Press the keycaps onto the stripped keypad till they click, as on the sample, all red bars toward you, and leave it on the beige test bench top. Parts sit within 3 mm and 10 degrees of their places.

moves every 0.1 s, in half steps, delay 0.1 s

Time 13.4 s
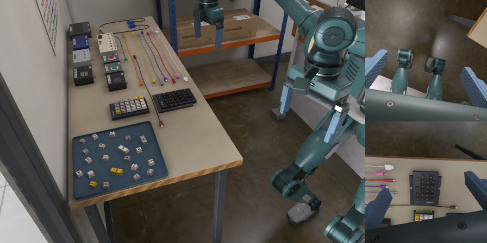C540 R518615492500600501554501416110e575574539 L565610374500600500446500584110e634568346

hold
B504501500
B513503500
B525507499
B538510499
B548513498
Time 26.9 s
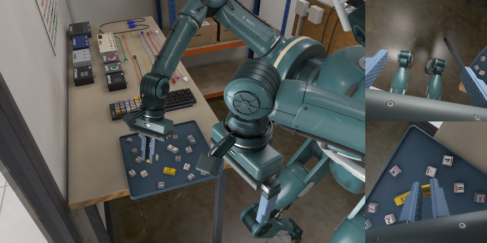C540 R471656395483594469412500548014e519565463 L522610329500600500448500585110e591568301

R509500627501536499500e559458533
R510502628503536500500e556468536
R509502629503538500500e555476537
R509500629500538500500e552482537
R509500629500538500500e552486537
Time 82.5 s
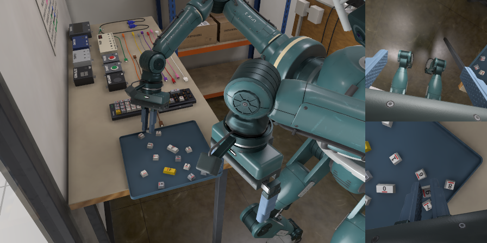C540 R469656426487594468407500535014e528573488 L522610329500600500448500585110e591568301

R544502611501462499500e564528566
R544502611500464500500e564510547
R544502611501464501500
R543500614503464500500
R543500617503464500500
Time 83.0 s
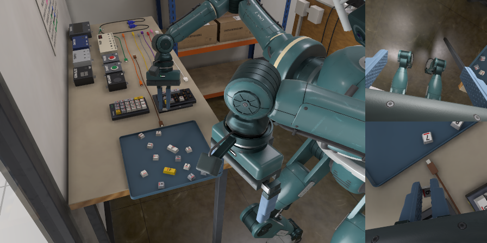C540 R481656455499594465400499501014e545579505 L522610329500600500448500585110e591568301

R542500616501464499500
R537504601501468499500
R527510575503478500500
R516510545503488500500
R506506519
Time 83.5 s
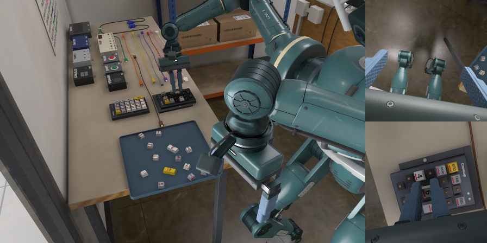C540 R491658481509594467404500472014e556579509 L522610329500600500448500585110e591568301

R501502507
R500500503500500500500
hold
hold
R499510499500502500500
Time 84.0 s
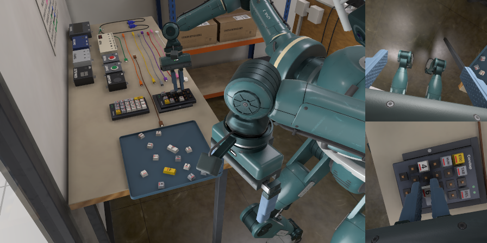C540 R492658484510594468405500470014e556579509 L522610329500600500448500585110e591568301

R499520499500504500500
R499526499
R500524500
R500524500
R500532500
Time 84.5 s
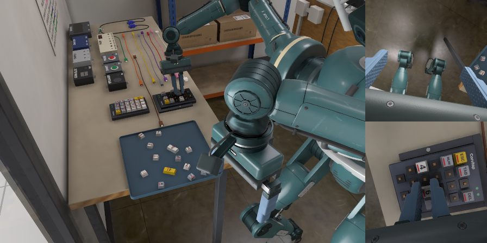C540 R492662483510594467404500471014e555580510 L522610329500600500448500585110e591568301

R500532500500500500492
R500528500
R500514500
R500502500
R500500500
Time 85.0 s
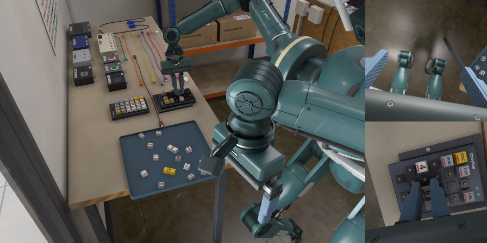C540 R492662483509594467404499471014e555581510 L522610329500600500448500585110e591568300

hold
hold
hold
R500498500500500500510
hold
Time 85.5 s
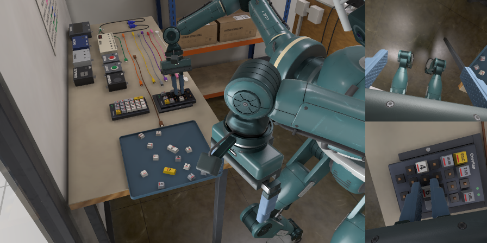C540 R492662483509594467404500471014e555580510 L522610329500600500448500585110e591568301

hold
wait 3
R500498500
hold
R499498499
R499490499
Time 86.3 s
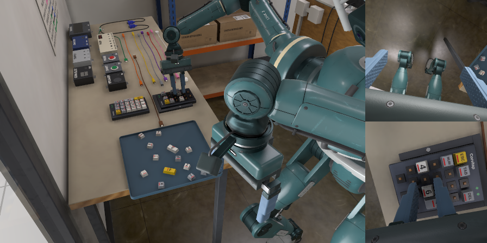C540 R492662483509594467404500471024e555580510 L522610329500600500448500585110e591568301

R502482496500498500500
R507482478500486500500
R515488451501472499500
R521494419501454499500e475504493
R528496397500440500500
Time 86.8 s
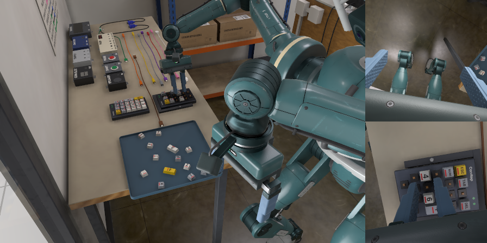C540 R493658478513594469408500462024e555580509 L522610329500600500448500585110e591568301

R530500390500436500500
R530500393500436500500
R525500402500442500500
R522500413499450499500
R520502423499454499500
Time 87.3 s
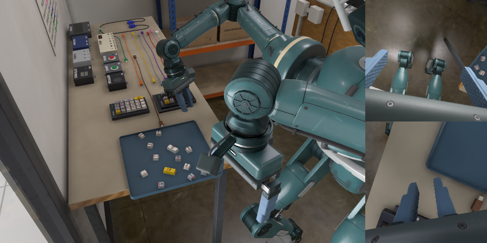C540 R501658448529594482447500415024e538595507 L522610329500600500448500585110e591568301

R518502436500460500500e436664474
R513500445499468501500e446652455
R513498443499468501500e448606442
R515502441500466500500e449578431
R515500430500458500500e443548425
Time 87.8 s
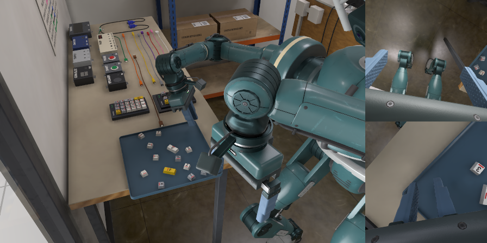C540 R505658432533594491475500403024e526625498 L522610329500600500448500585110e591568301

R519500419499452499500e439512420
R522500408500446500500e435490410
R523500396500440500500e435482395
R519508408500446500500e449480404
R515524433499462499500e470484433
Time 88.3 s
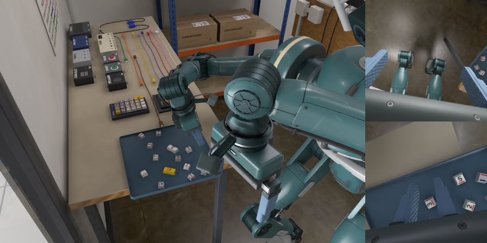C540 R510658409533594508522500403024e509629474 L522610329500600500448500585110e591568301

R508524464499480499500e486488470
R502512487
R500502497499498501500
hold
hold
